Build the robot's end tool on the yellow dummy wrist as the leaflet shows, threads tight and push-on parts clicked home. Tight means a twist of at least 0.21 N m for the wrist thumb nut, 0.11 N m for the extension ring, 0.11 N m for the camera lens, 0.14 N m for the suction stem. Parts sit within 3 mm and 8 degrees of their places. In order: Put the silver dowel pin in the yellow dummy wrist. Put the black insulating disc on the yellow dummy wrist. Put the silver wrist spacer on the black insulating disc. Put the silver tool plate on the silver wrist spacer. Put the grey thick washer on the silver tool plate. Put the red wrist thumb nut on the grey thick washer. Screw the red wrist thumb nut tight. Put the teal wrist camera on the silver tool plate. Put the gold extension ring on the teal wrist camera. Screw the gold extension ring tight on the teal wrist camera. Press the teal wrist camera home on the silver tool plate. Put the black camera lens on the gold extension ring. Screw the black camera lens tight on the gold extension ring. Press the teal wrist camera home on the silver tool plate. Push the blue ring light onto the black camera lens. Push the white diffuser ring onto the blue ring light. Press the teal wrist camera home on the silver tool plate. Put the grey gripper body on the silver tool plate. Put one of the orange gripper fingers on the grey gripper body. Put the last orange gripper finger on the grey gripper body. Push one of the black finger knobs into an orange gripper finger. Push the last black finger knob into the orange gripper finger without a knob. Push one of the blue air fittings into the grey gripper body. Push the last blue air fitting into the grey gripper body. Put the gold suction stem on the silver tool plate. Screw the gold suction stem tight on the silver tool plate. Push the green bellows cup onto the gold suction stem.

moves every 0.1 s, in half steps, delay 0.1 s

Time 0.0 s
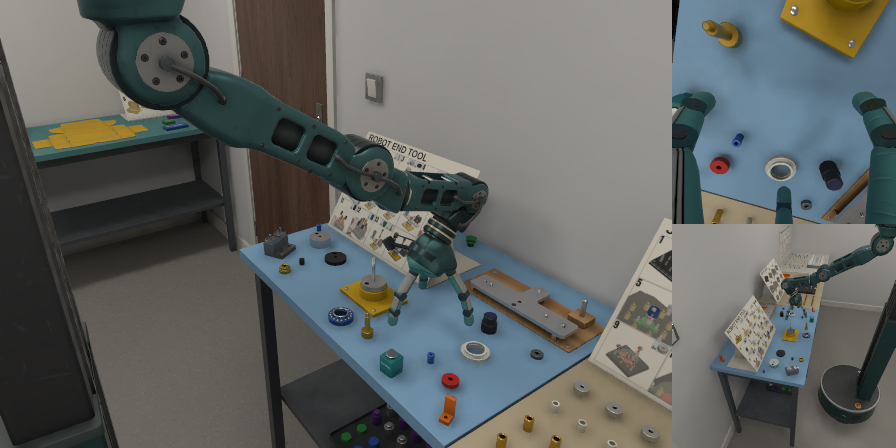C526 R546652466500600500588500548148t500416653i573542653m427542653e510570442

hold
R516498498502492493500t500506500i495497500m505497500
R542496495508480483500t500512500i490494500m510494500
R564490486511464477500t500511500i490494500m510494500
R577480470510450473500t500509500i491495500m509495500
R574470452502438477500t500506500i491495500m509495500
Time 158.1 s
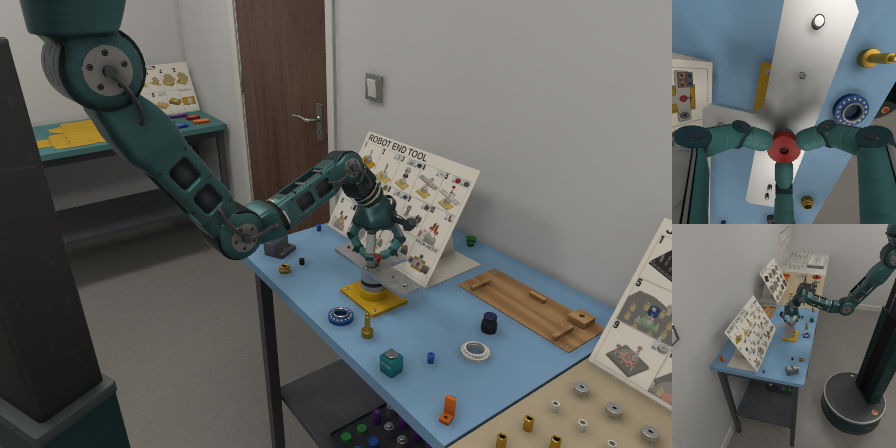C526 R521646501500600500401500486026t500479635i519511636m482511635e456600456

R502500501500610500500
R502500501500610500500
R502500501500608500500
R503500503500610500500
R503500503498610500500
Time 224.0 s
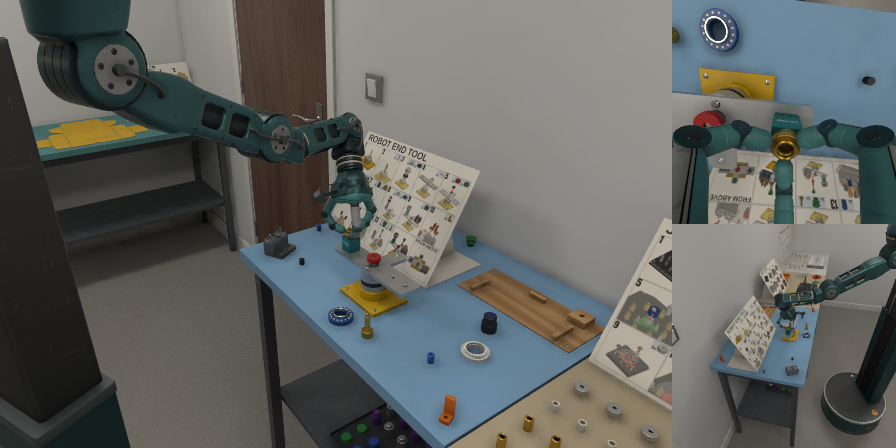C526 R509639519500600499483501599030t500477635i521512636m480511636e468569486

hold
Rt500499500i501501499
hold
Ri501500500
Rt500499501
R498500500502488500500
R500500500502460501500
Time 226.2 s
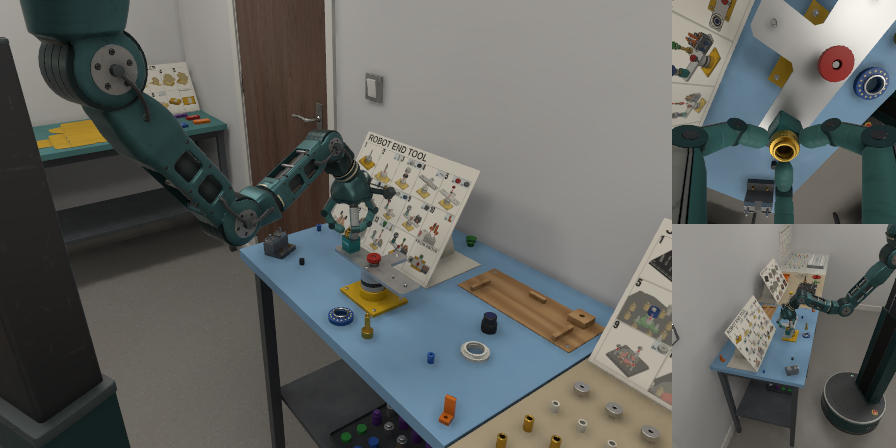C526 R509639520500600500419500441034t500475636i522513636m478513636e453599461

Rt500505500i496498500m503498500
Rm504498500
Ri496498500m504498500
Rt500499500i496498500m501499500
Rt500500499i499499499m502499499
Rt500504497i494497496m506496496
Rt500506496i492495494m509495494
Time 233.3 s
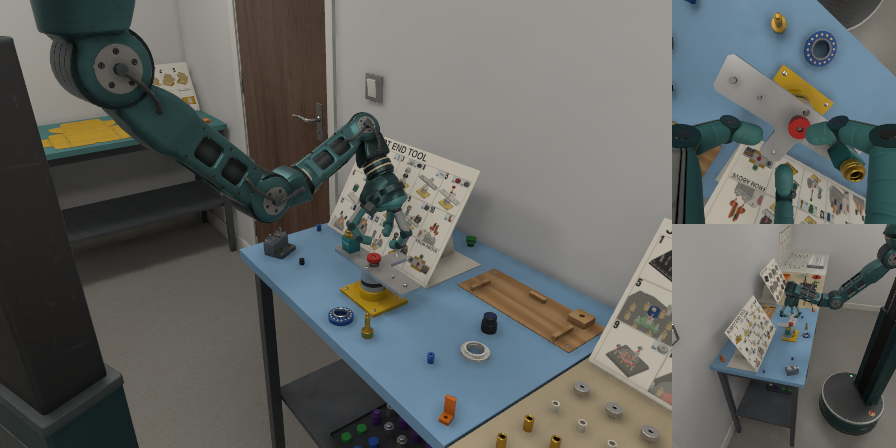C526 R531633496501600500440500580046t500469637i527516636m473515636e475591470

B550497433
R504502499 B551497430
B549497433
B544497440
B537498450
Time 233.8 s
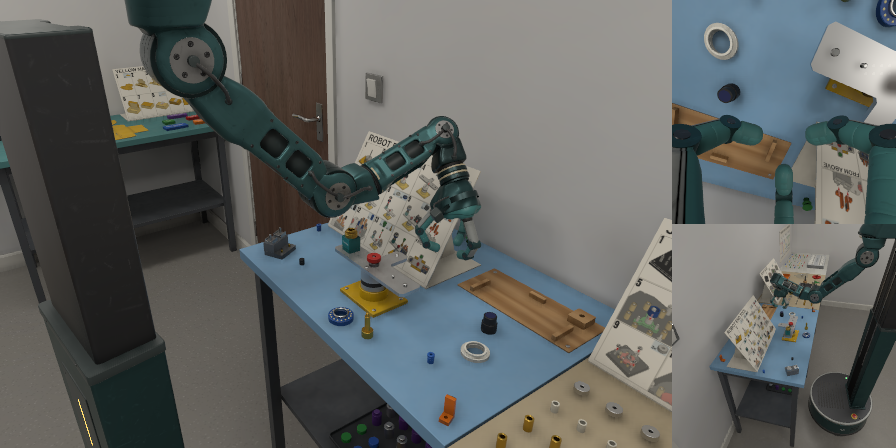C526 R567634485500600500462500592046t500469637i527516636m473515636e505591473

B527499465
R494498500 B515499481
R492496500
R492494500
hold
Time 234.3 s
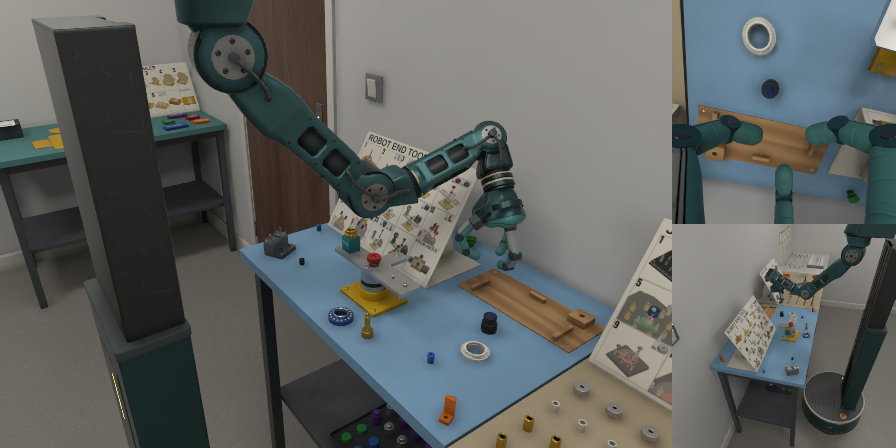C526 R579633479500600500470500595046t500469637i527516636m473515636e513591473

hold
hold
R506526492 B500500500
R505546480500498500500
R501562471
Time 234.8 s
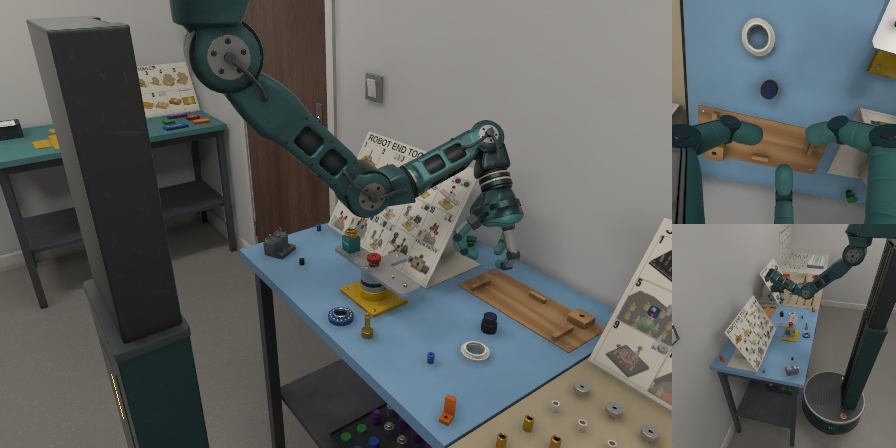C526 R579637478500600500470500595046t500469637i527516636m473515636e513592471

R502570468500498500500
R505574472
R507568478
R505556486
R502540491500498498500
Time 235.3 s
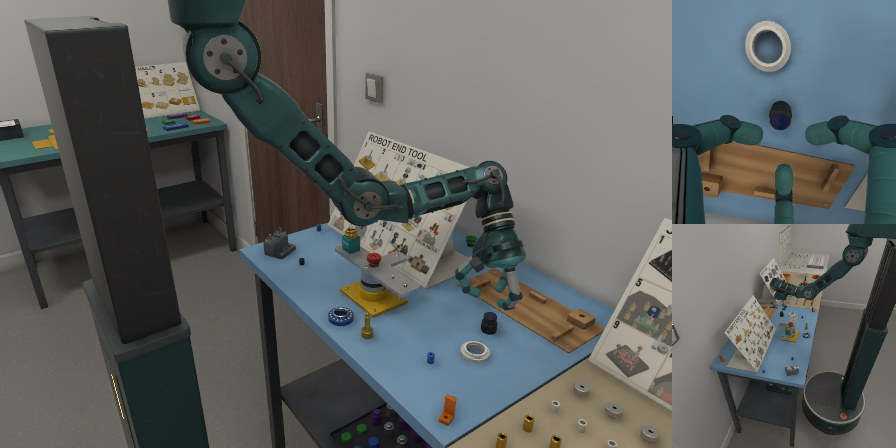C526 R580657470499600500469500595046t500469637i527516636m473515636e512593468

R499520496
R498506499
hold
hold
hold
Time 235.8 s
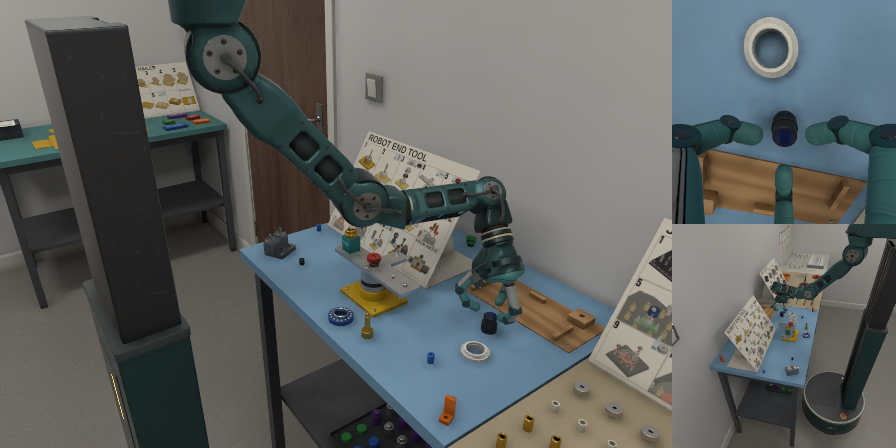C526 R580659470500600500468500595046t500469637i527516636m473515636e512593468

hold
R500498500
R502498500
hold
hold
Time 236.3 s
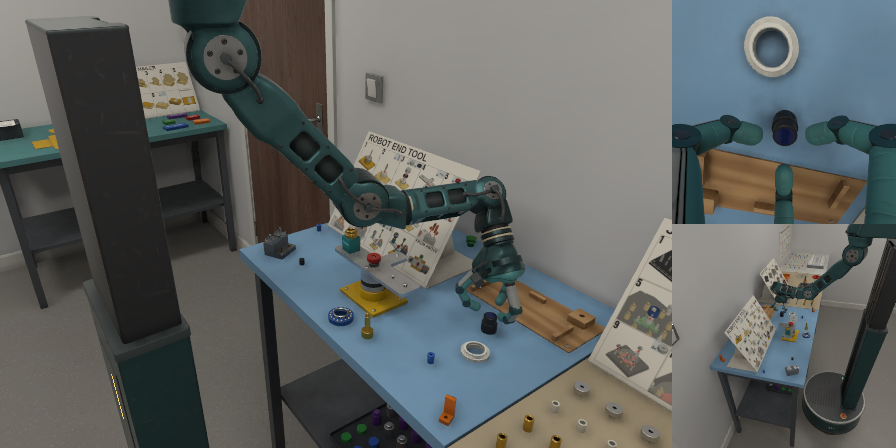C526 R581659470500600500468500595046t500469637i527516636m473515636e512593468

hold
R496522501
R494542500
R496546499
R500538500502500500500
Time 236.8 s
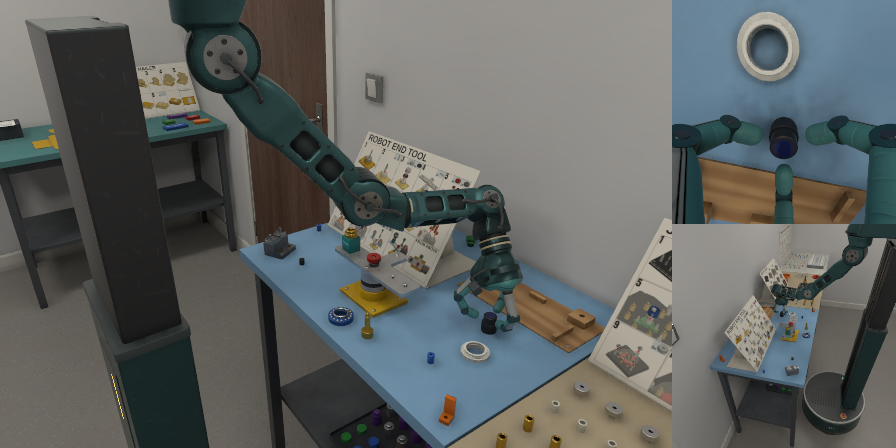C526 R580667470500600500468500595046t500469637i527516636m473515636e513592468

R500524500
hold
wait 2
Rt500501500i498499500m502499500
Rt500503500i496498500m504497500
Rt500503500i496498500
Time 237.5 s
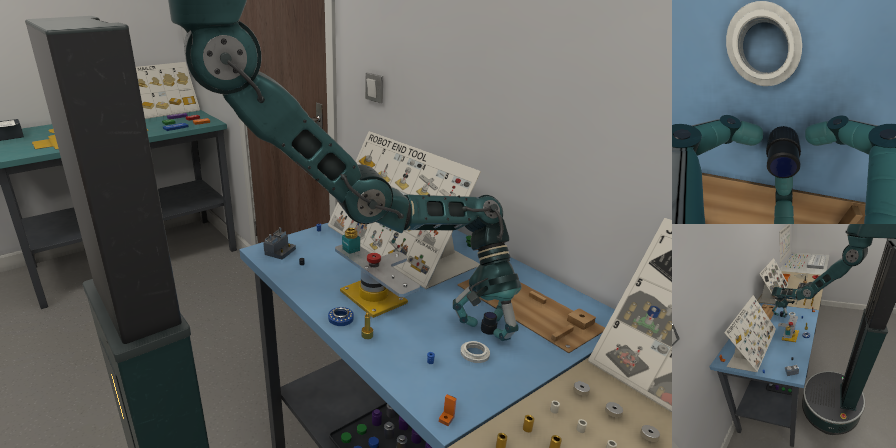C526 R580669470500600500468500595044t500469637i526515636m474515636e514592468

Rt500505500i496498500m504497500
Rt500505500i496498500m504497500
Rt500504500i496498500m504497500
Rt500503500i496498500m504497500
Rt500503500i496498500m504497500
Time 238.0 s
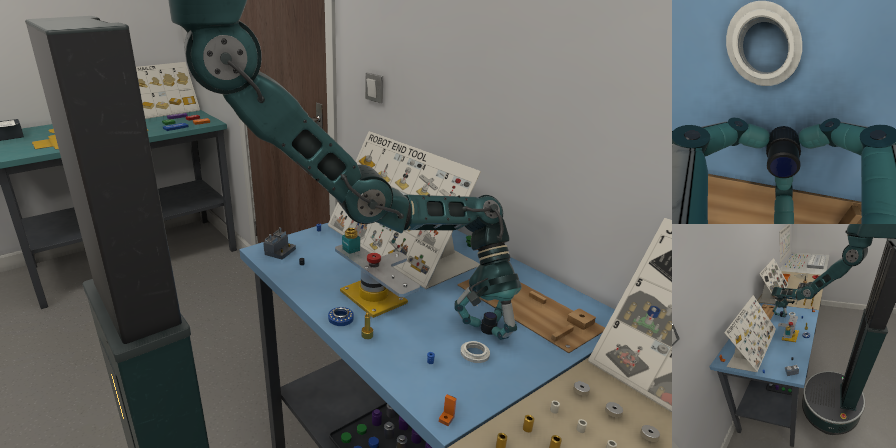C526 R580669470500600500468500595030t500476637i521512636m480511637e514592468

Rt500499499i499500499m501499499
Rt500501498i496498497m504498497
Rt500504497i493496495m507496495
Rt500506497i492495495m508495495
hold
R500496500
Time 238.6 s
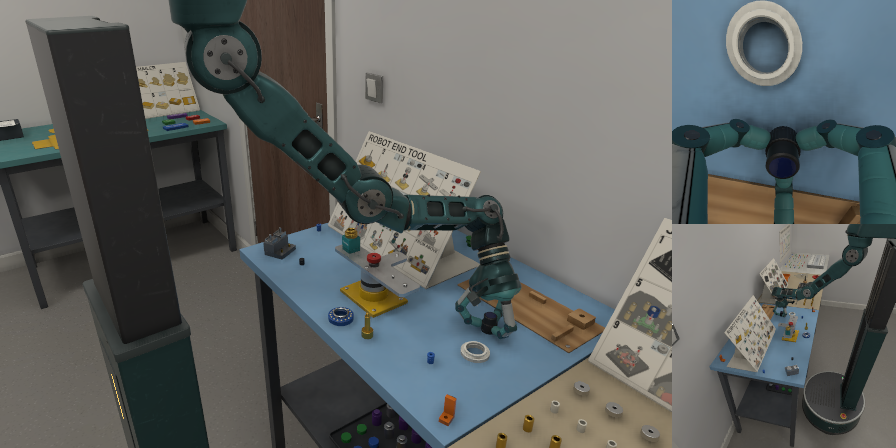C526 R580669470500600500468500595027t500477636i519511635m483510636e514592468

R500482500
R500468500
R500462500
R498464500
R498478500
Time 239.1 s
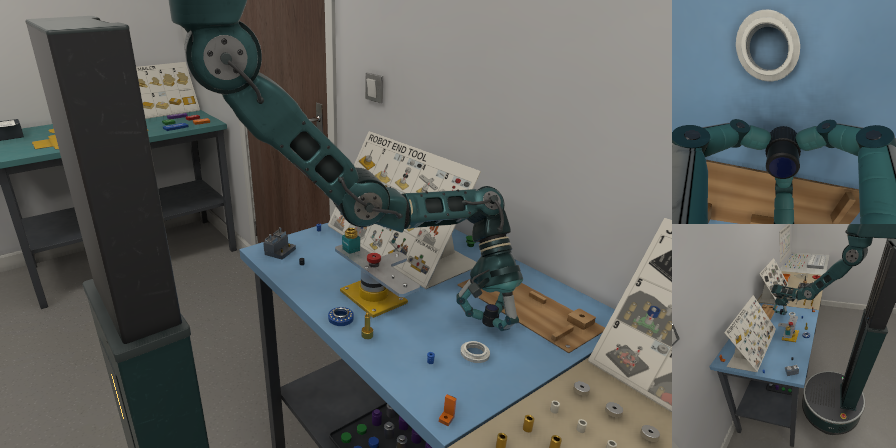C526 R580661470500600500468500595027t500477636i519511635m483510636e511594468

R500492500
hold
hold
R500496500
R500482500e502480501
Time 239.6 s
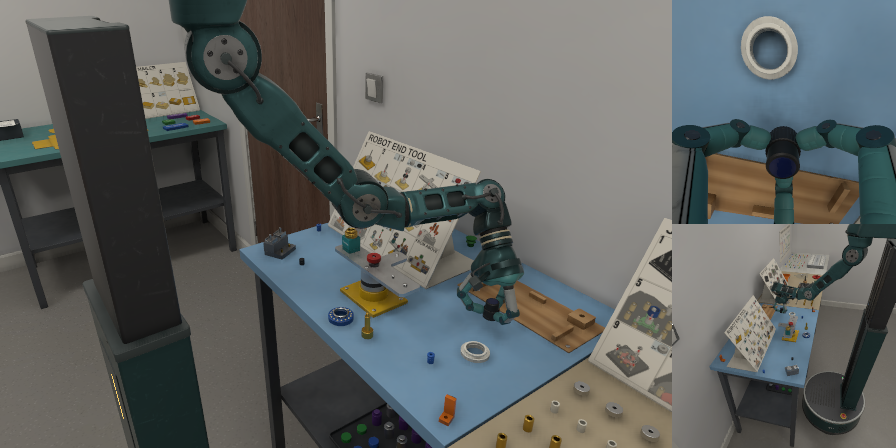C526 R580660470500600500468500595027t500477636i519511635m483510636e511594468

R500466500e502460501
R500454500e502452501
R498450500e500456500
R500454500e500456500
R500468500e502462501
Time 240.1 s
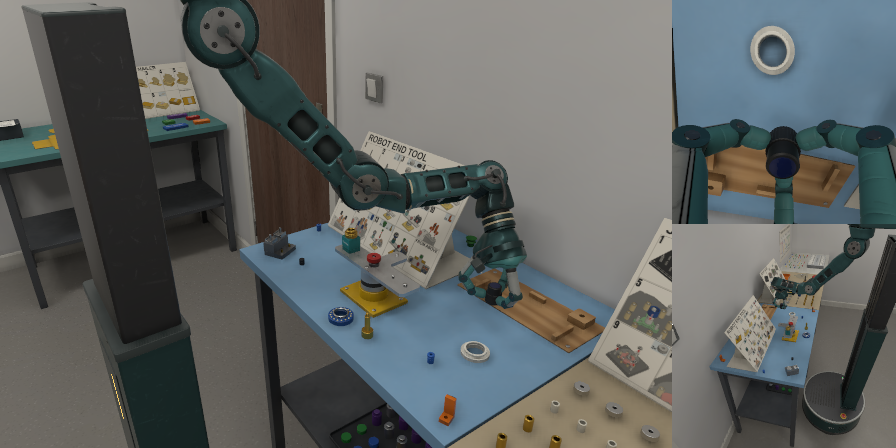C526 R580649470500600500468500595027t500477636i519511635m483510636e511582468

R500486500
hold
hold
hold
R500498500
hold
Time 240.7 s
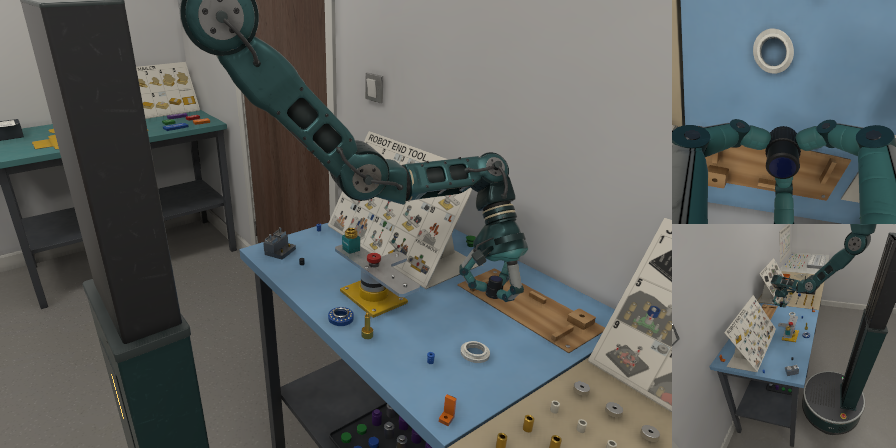C526 R580647470500600500468500595027t500477636i519511635m483510636e511580468

B493500500
Ri493495496m507495495 B480500500
Ri493495496m507495495 B465500500
Ri494495496m507495495 B453500500
Ri494495496m507495495 B446500500
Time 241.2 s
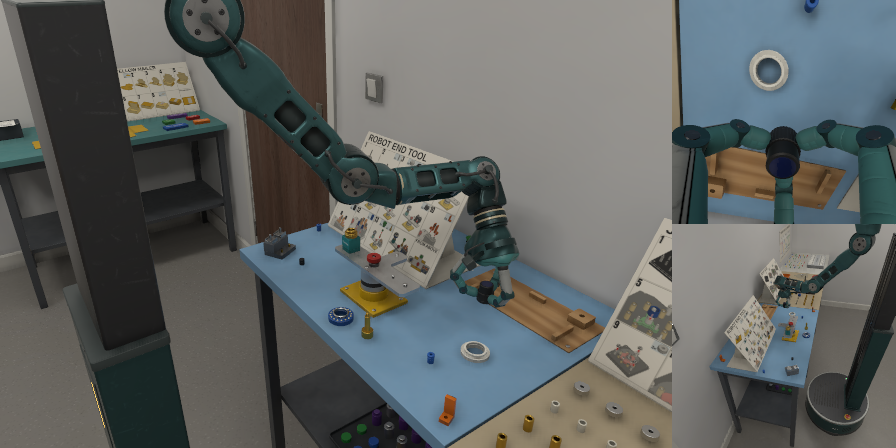C526 R570648463499600500468500595027t500477636i519511635m483510636e500580460

Ri494495496 B442500500
Ri494495496 B444500500
Ri494494496 B450500500
Ri494494496 B460500500
Ri494494496m507495495 B473500500
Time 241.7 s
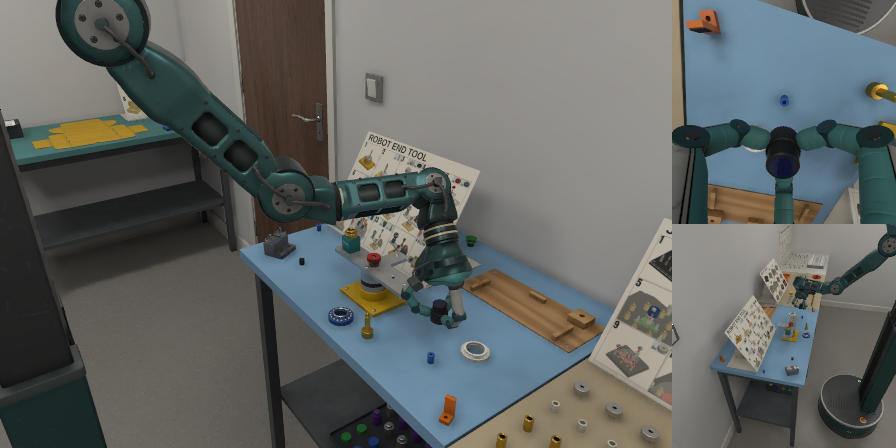C526 R545647446500600501468499595027t500477636i519511635m483510635e477580444

Ri494494496m507495495 B488500500
Ri494494496m506495495
Ri494494496m506495496
Ri494494496m506495496
Ri494494496m506495496
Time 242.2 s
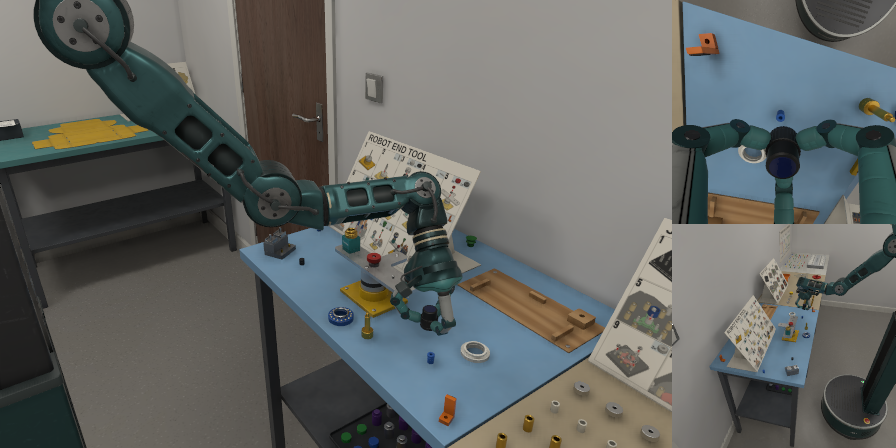C526 R544647445500600500468500595027t500477636i519511635m483510635e475580443

Ri494494496m506495496
Ri494494496m506495496
Ri494494496m506495496
Ri494494496m506495496
Ri494494496m506495496
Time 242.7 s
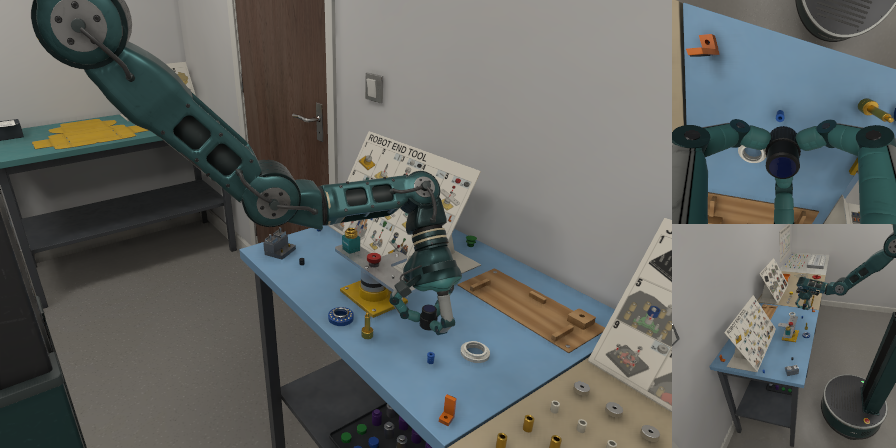C526 R543647445500600500468500595027t500477636i519511635m483510635e475580443

R499500502500502500500i494494496m506494496
R489492521500518500500i494494496m506494496
R477484547500540500500i494494496m506494496
R469480572500560500500i494494496m506494496
R463480588500570500500i494494496m506494496
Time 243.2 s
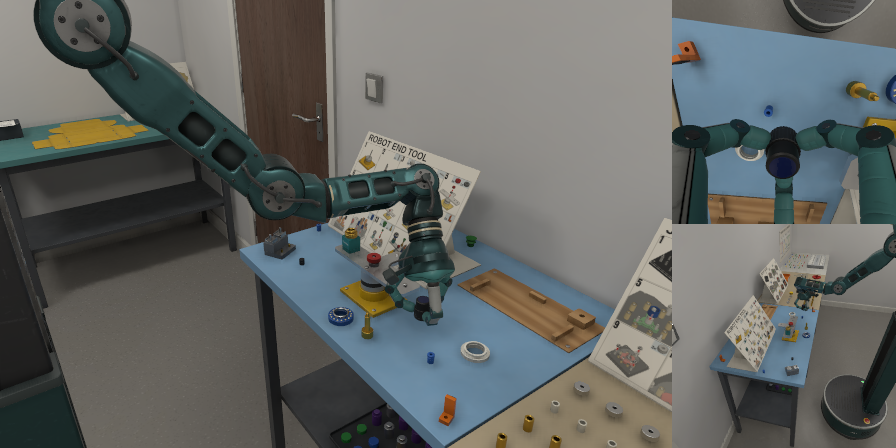C526 R539644454501600501494499600027t500477636i519511635m483510635e477577448

R473478598505572497500i494494496m506494496
R485480603510570491500i494494496m506494496
R492482607515570488500i494494496m506494496
R495484611519572487500i494494496m506494496
R490484606522574490500i494494496m506494496
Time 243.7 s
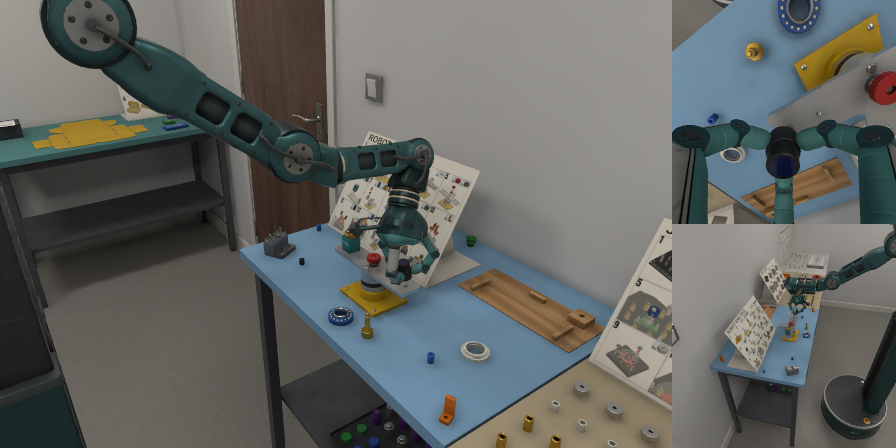C526 R535640482512599507556487581027t500477636i519511635m483510636e482566461

R482482601523576494500i494494496m506494496
R472480594519576501500i494494496m506494496
R462478586515578509500i494494496m506494496
R447476577510576516500i494494496m506494496
R435474570504574524500i494494496m506494496
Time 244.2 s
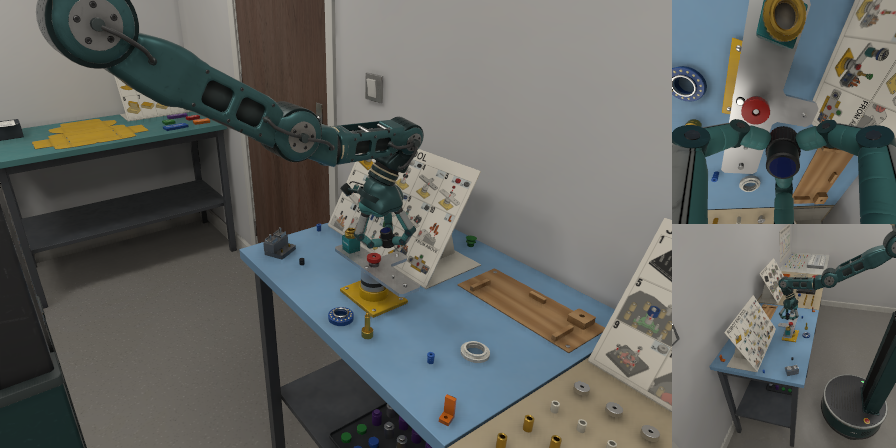C526 R526634507517598509596482522027t500477636i519511635m482510636e481562468

R428476558497566528500i494494496m506494496
R426480548492558527500i494494496m506494496
R444496539494546518500i494494496m506494496
R465512532498532509500i494494496m506494496
R486512518501518504500i494493496m506494496
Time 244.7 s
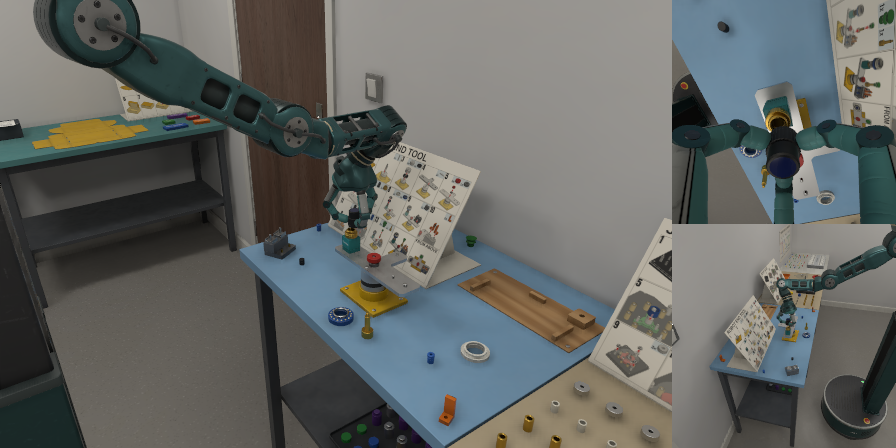C526 R510632519501600500597499475027t500477636i519511635m482510636e477562473

Ri494493496m506494496
Ri494493496m506494496
R500500500i494493496m506494496
Ri494493496m506494496
Ri494493496m506494496
R500500500t500504498i495494497m505495497
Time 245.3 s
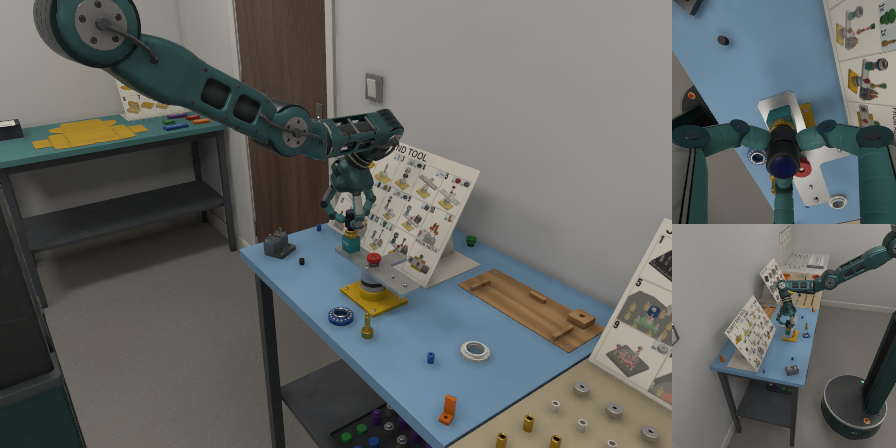C526 R509632520500600500596500472027t500477636i519511635m482510636e477562473

R500504498t500503498i496494497m504495497
R499506496i496495497m504496497
R499506496i497495497m503496497
R500506500i497495498m503496498
R500508500i497495498m503496498
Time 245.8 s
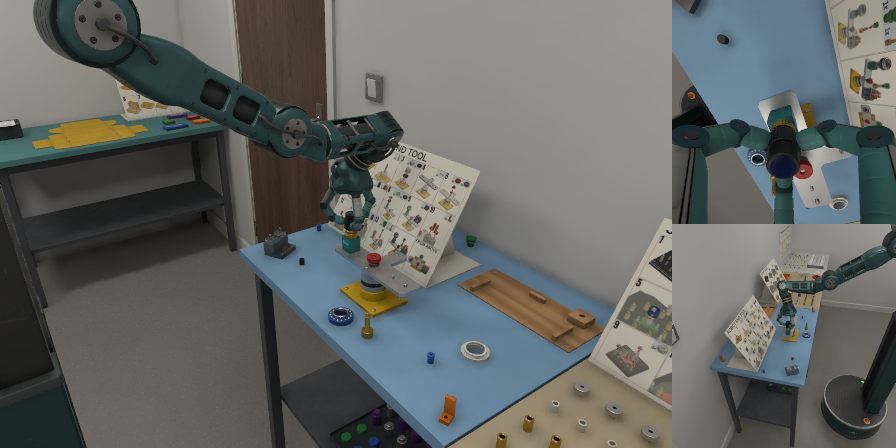C526 R509634520500600500596500472027t500477635i519511635m482510636e477562473

R500506500t500503499i497495498m503496498
Ri497495498m503496498
Ri497495498m503496498
Ri497496498m503496498
Ri497496498m503496498
R500500502498516500500i497496498m503496498
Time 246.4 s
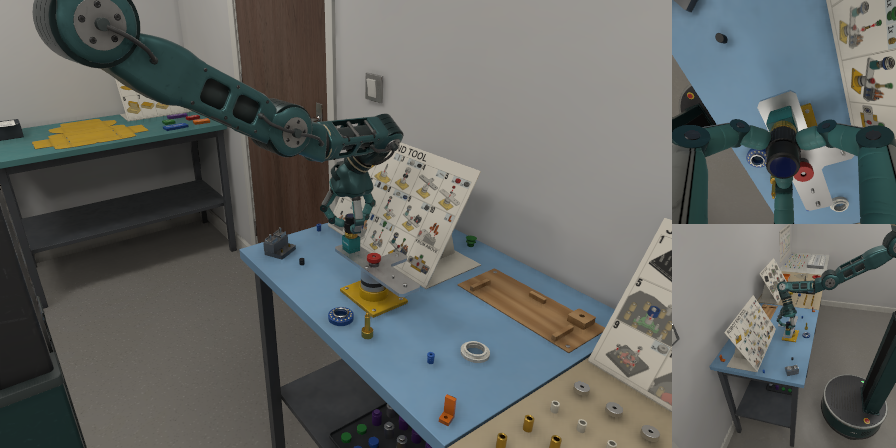C526 R509635519500600500596500472027t500477636i519511636m482510636e477562473

R500500502498552500500i497496498m503496498
R500500502500582498500i497496498m503496498
R498502500500596498500i497496498m503496498
R498502500500600500500i497496498m503496498
R498502500502602500500i497496498m503496498
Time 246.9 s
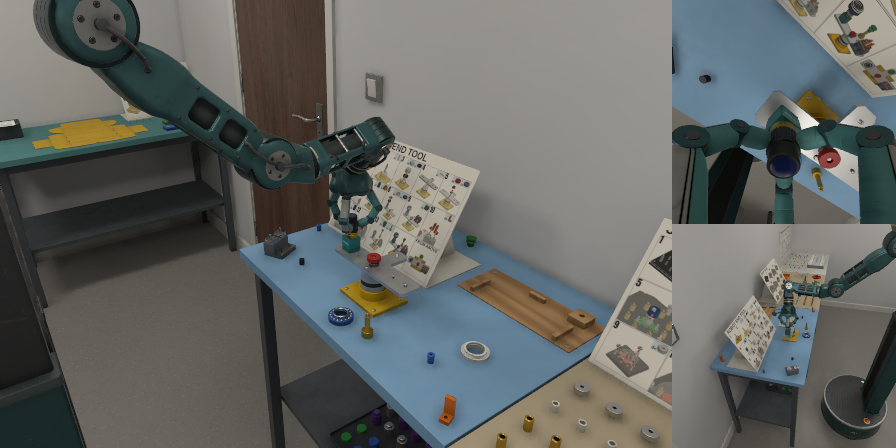C526 R509635520500600499554499416027t500477636i519511636m482511636e468577464

R498502500502602500500i497496498m503496498
R498502500500600500500i497496498m503496498
R498502500500600500500i497496498m503496498
R500502502500600498500t500502499i497496498m503496498
R500502502500588498500i497496498m503496498
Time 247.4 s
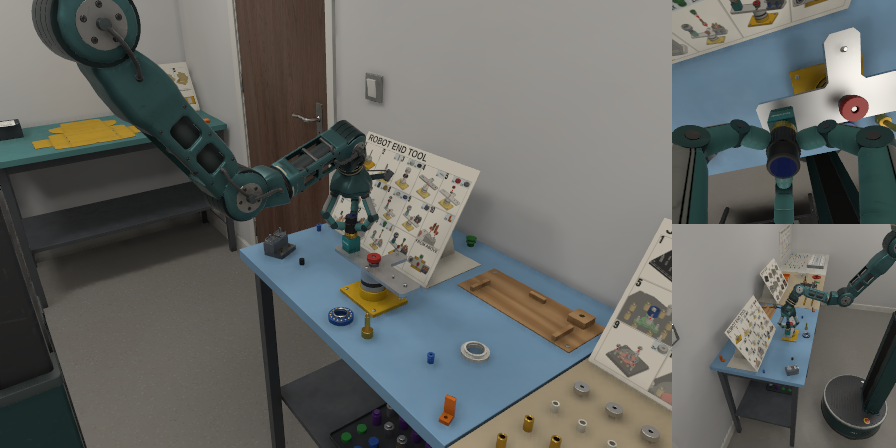C526 R509635520499600500456499410027t500477636i519511636m482511636e456586458

R500500502501550498500i497496498m503496498
Ri497496498m503496498
R500502502500502500500i498496498m503496498
Rt500501499i499497498m502497498
Ri498497498m502496498
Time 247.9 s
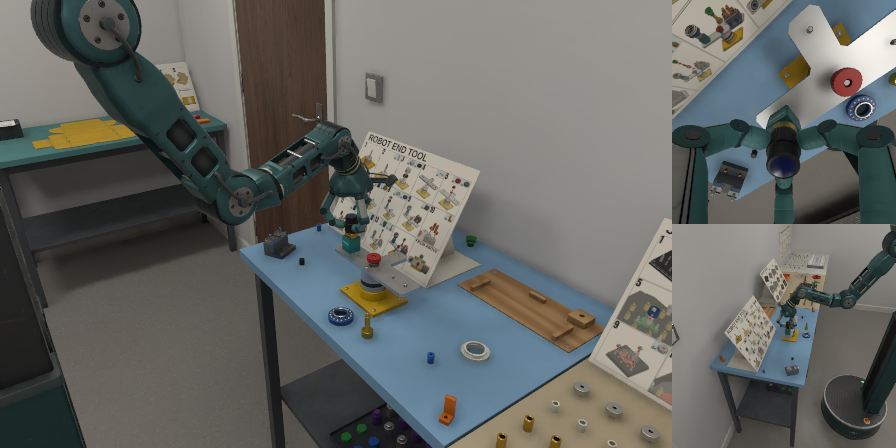C526 R509635520500600500444500417028t500477636i519511635m482511636e453587458

Ri498498499m502498499
Rt500501500i499499500m500499500
Rt500499500i500500501m499500500
Ri501501500m499501500
Rt500498500i502501500m498501500
Rt500497500i502501500m498501500
Rt500498500i502501500m498501500
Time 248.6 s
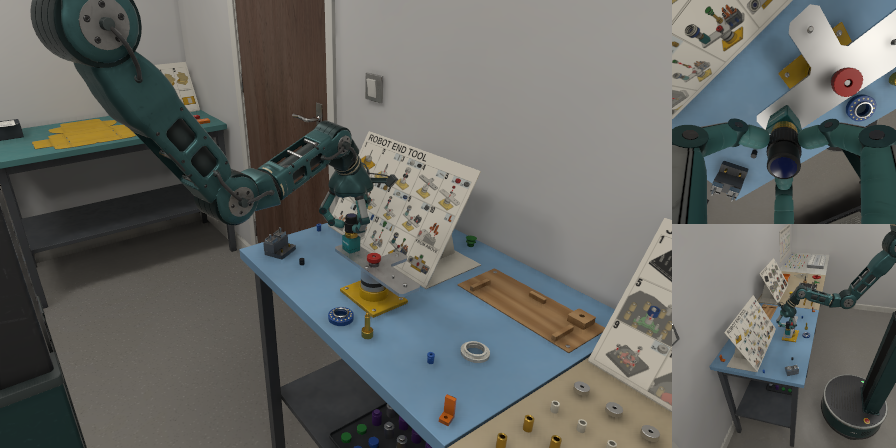C526 R509635520500600500444500417033t500474636i522512636m480512636e454587458

hold
R500500498500488500500m499501500
R500500498498450500500m498501500
R500500498498416500500
R502498500500402500500
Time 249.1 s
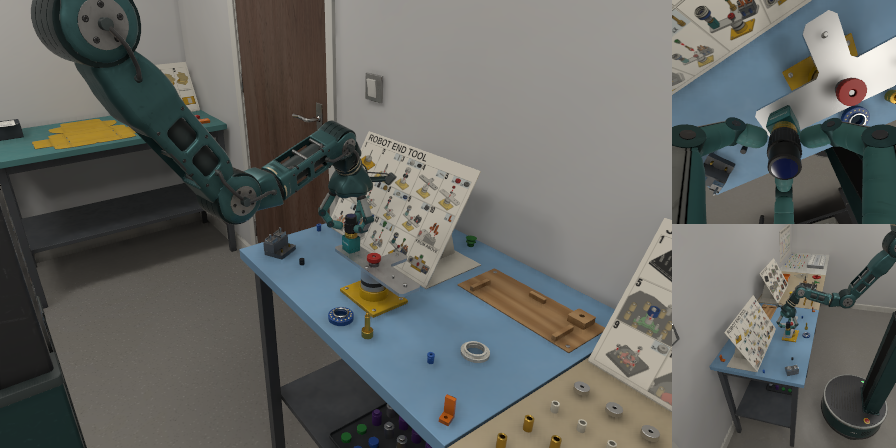C526 R509635520500600499475499403036t500473636i523513636m477513636e456586458

R502498501502400501500
R502500501500398502500t500500501
R502500501500398500500
R502498501500400500500
R502498500500402502500
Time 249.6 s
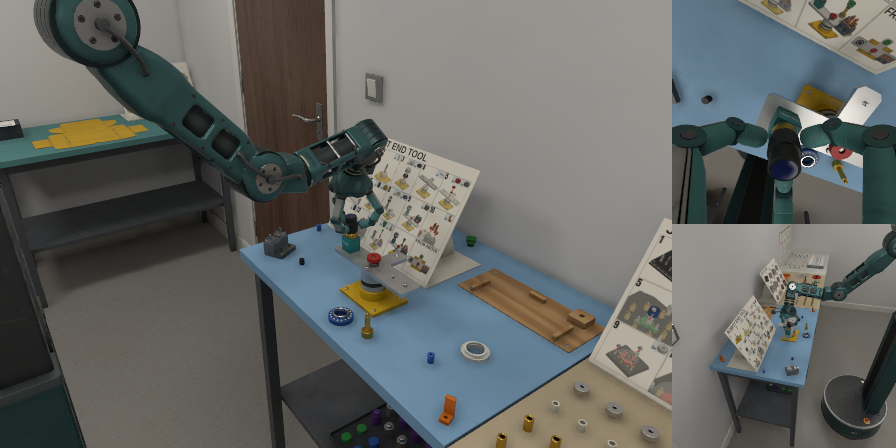C526 R509635520501600499570499429036t500473637i523513636m477513636e469576465

R500498502500404502500
R500498502500414500500
R500498500500446500500
hold
hold
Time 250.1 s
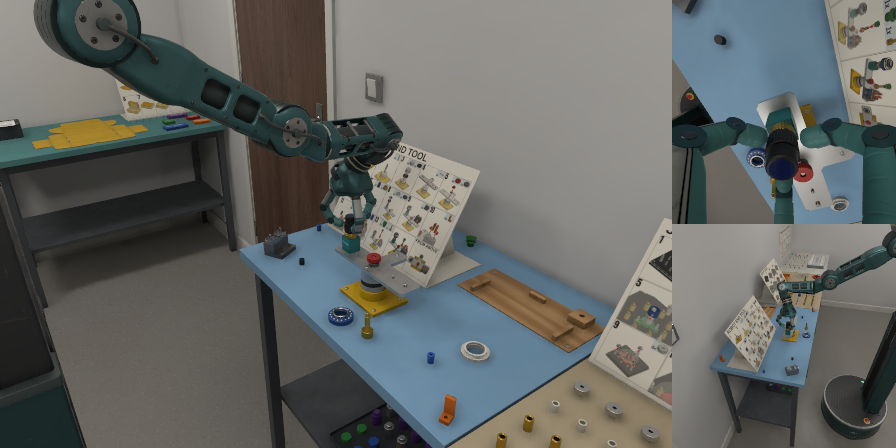C526 R509635520500600500596500472036t500473637i523513636m477513636e477561473

hold
hold
hold
Rt500505500i496498501m504498501
hold
Rt500505500i496498500m504498500
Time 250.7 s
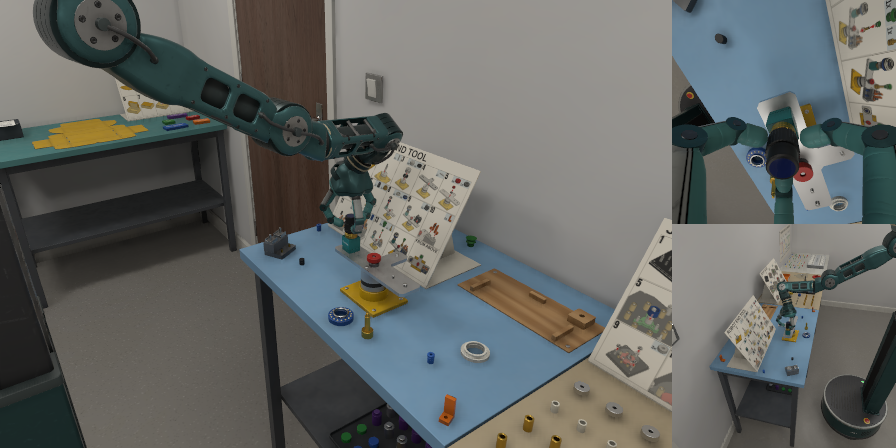C526 R509635520500600500596500472032t500476637i521512637m478513637e477561473

Rt500499500i495497500m501500500
R500500500m500500499
Rt500501498i498499498m503498498
Rt500504498i498499497m505497497
Rt500503498i497498497
